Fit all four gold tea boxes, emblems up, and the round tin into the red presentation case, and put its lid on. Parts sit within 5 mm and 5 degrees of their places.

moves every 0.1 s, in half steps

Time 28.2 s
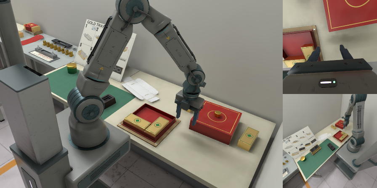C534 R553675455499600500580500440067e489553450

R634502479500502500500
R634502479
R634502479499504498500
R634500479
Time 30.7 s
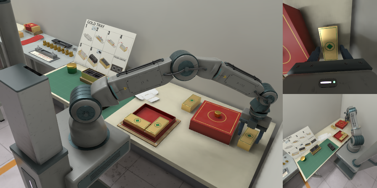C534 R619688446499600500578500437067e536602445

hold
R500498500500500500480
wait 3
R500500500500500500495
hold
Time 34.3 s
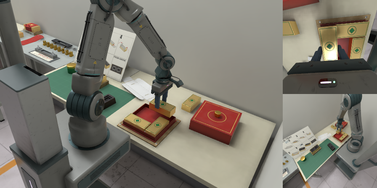C534 R523674483500600500441500419051e468550464

R500518500
R498528501
R498532501
R499532498
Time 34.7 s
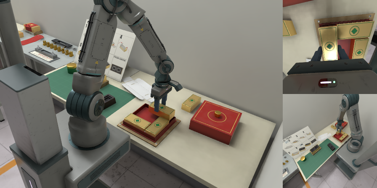C534 R523679483500600500441500419051e470552467

R502526499
R500524500
R500522500
R499522498
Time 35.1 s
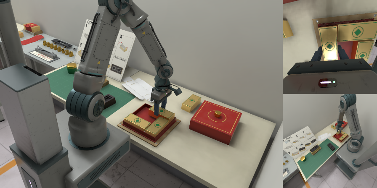C534 R523684483500600500441500419051e474554470

R500518500
hold
hold
hold
R500502500500500500513
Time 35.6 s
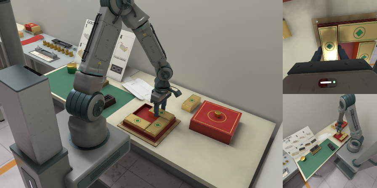C534 R523686483500600500441500419051e475555471

hold
hold
hold
R500498500
R500488500
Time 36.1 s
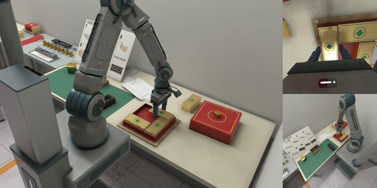C534 R523686483500600500441500419064e476555472

R503476501500498500500
R517464512500486500500
R535458523500472500500e492498497
R553468533498452501500
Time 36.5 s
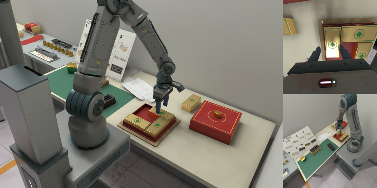C534 R527680485500600500449500414064e473553470

R559484536498438501508
R561496535500430500500
R556498535502428499500
R553498533500426500500
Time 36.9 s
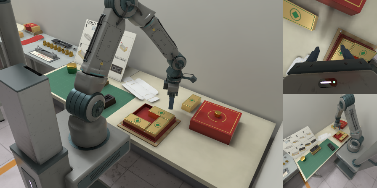C534 R538678492500600500494500400072e480557472

R553500533500426500500
R553500533501428502500
R553500533501428502500
R556500535502428499500
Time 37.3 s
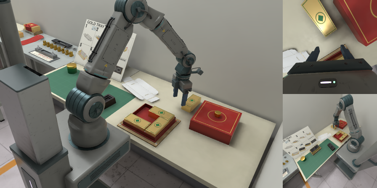C534 R549677499499600500544500410072e489561473

R560502538502430499500
R565500540500442500500
R563500539500456500500
R549500530500476500500
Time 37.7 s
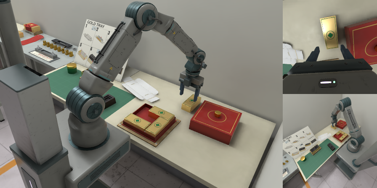C534 R562678507499600499577500436072e498568474

R532500520
R516500510
hold
hold
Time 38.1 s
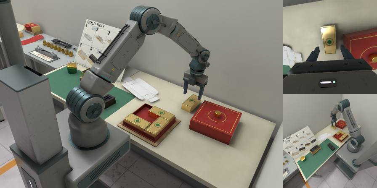C534 R566678510499600499579500439072e501572476

hold
hold
R500508500
R500518500
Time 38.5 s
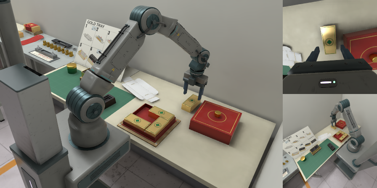C534 R566679510500600500579500438072e501572476

R500536500
R497546499
R497542499
R498528501
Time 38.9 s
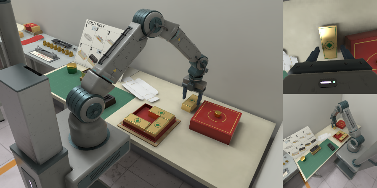C534 R566686510500600500579500438072e504575477

R500514500
hold
hold
R500498500500500500475
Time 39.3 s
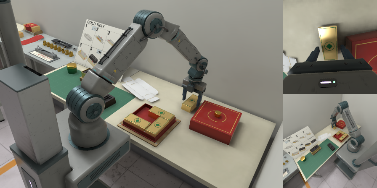C534 R566688510500600500579500438072e505576478

hold
hold
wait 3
R500488500
R497472499
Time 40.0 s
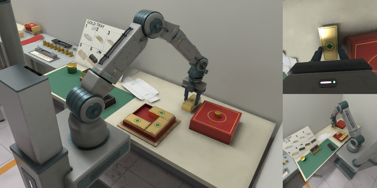C534 R566688510499600500579500438051e504576477

R495446498
R484430494
R454434482500498500500
R422452470
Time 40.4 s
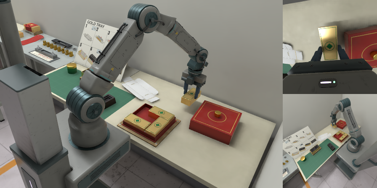C534 R562675508500600500579500439051e498568474

R402474464500498500500
R396488463
R395496461500498500500
R397498460
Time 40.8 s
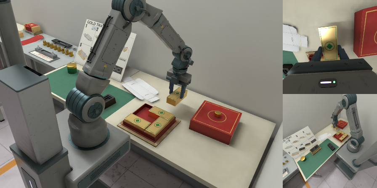C534 R544672501500600500580500439051e484556466

R395498461
R395498461499498503500
R395498461
R398500462
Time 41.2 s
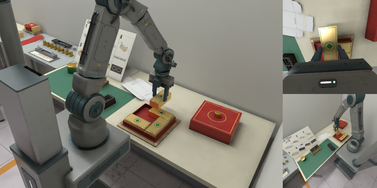C534 R520672492500600500581500441051e472549457

R406504465500498500500
R418506470
R441508477
R463508487
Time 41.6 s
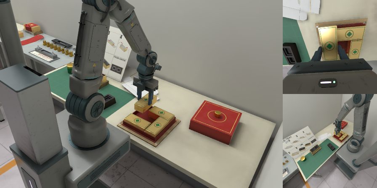C534 R503673486500600500581500442051e464545450

R484506494
hold
hold
hold
hold
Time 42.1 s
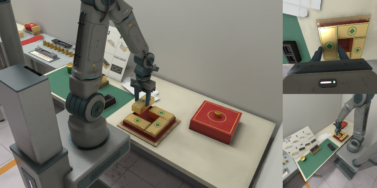C534 R501674485500600500581500441051e463545450

R500508500
R500518500498502501500
R502528499
R502530499
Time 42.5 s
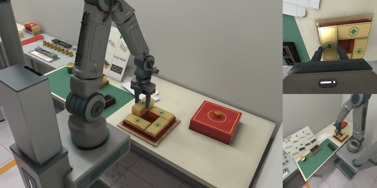C534 R502677485499600499581500441051e466546453

R501530497
R499526498
R500524500
R500522500
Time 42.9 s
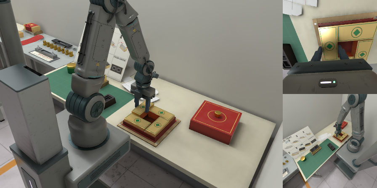C534 R502683485499600499581500441051e469548457

R500520500
R500516500
R500510500
hold
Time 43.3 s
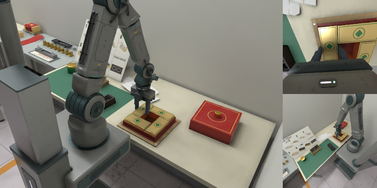C534 R502686485499600499581500441051e472549460

hold
R499502498500500500513
hold
hold
R500500500
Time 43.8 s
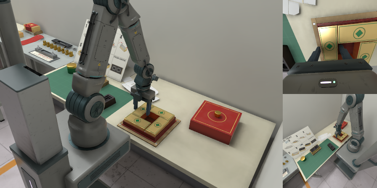C534 R502686485499600499581500441064e472549460

R500492500
R501480502
R493462508
R481444520
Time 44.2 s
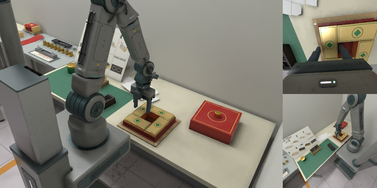C534 R501683485499600499581500441064e469548457

R458440542
R432456567
R412476586500500500522
R403492594
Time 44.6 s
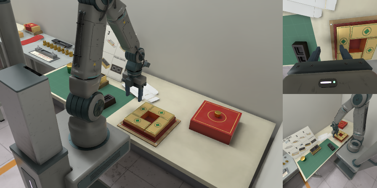C534 R491674495500600499581500441064e460545453

R404498596
R404502596
R401502595e468516555
R401500595
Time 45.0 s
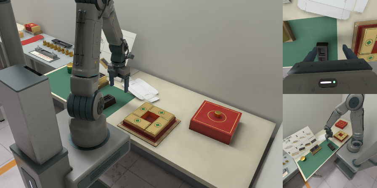C534 R471673515500600499581499441086e454547463

R401500595
R404500596
R404502596
R403502594
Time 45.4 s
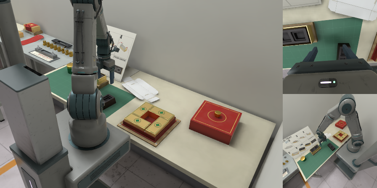C534 R449673536500600499580500441086e447552475

R403502594
R403500594
R404500596
R404500596
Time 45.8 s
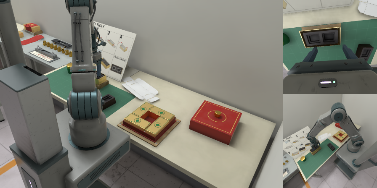C534 R429673556500600499580500441086e439561487

R404500596502498499500
R403502594
R403502594
R403502594
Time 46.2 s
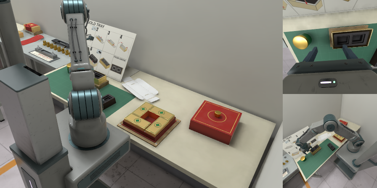C534 R409673575501600499581499441086e429575500

R409500589
R420500579
R440498561
R461498540
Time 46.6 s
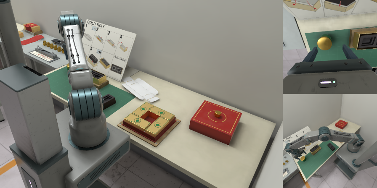C534 R394673589501600499581499441086e420593511

R477498522
R491500509501500502500
hold
hold
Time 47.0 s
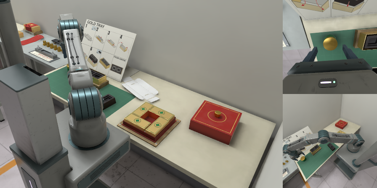C534 R390673593500600499581500441086e419598513

hold
hold
R502508499
R502520499
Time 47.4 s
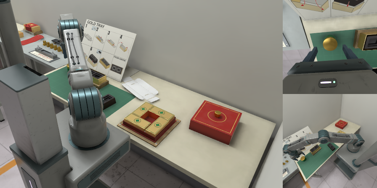C534 R390674593500600500581500441086e419598513

R501536497
R501548497
R501544497
R502530499
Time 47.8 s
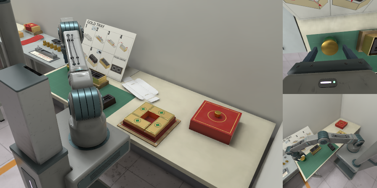C534 R390683593500600500581500441086e419601514

R500512500
hold
R500500500
R502500499500500500466
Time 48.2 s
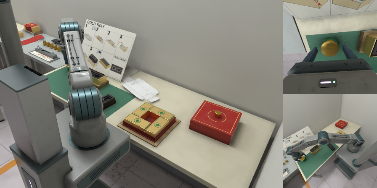C534 R390684593500600500581500441085e419601514

hold
hold
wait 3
R500486500
R500468500
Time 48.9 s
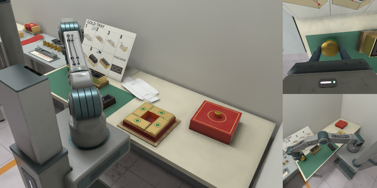C534 R390684593500600500581500441058e419601514

R505438496
R515418484
R544418457
R573438426
